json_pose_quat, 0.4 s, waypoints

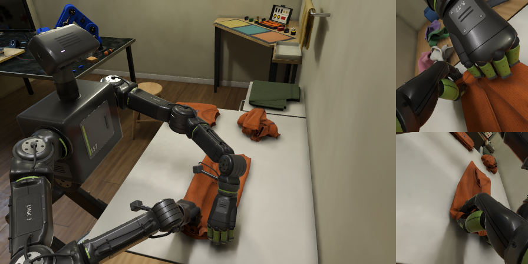R 432 -144 24, 0 6 -100, 8 100 6, 1, tips 16 43 122, 21 60 125, 4 59 125, -12 56 122, -28 57 109. L 541 -146 24, -1 3 -100, 7 100 3, 0, tips 17 -44 121, 21 -60 125, 4 -58 124, -13 -55 121, -28 -58 109. Base. Camera 649 -694 776, -23 80 -56, 96 27 -2
{"right": {"position": [0.432, -0.144, 0.024], "rotation": [0.002, -0.038, -0.999, -0.028], "gripper": 0.001, "thumb": [0.016, 0.043, 0.122], "index": [0.021, 0.060, 0.125], "middle": [0.004, 0.059, 0.125], "ring": [-0.012, 0.056, 0.122], "little": [-0.028, 0.057, 0.109]}, "left": {"position": [0.541, -0.146, 0.024], "rotation": [0.004, -0.033, -0.999, -0.017], "gripper": 0.000, "thumb": [0.017, -0.044, 0.121], "index": [0.021, -0.060, 0.125], "middle": [0.004, -0.058, 0.124], "ring": [-0.013, -0.055, 0.121], "little": [-0.028, -0.058, 0.109]}, "base": [0.000, 0.000, 0.000]}

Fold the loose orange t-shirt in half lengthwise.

{"right": {"position": [0.433, -0.131, 0.055], "rotation": [0.002, -0.039, -0.999, -0.028], "gripper": 0.000, "thumb": [0.017, 0.057, 0.116], "index": [0.021, 0.047, 0.121], "middle": [0.004, 0.053, 0.123], "ring": [-0.012, 0.054, 0.122]}, "left": {"position": [0.541, -0.134, 0.056], "rotation": [0.004, -0.034, -0.999, -0.010], "thumb": [0.017, -0.056, 0.116], "index": [0.021, -0.048, 0.121], "middle": [0.005, -0.053, 0.122]}}
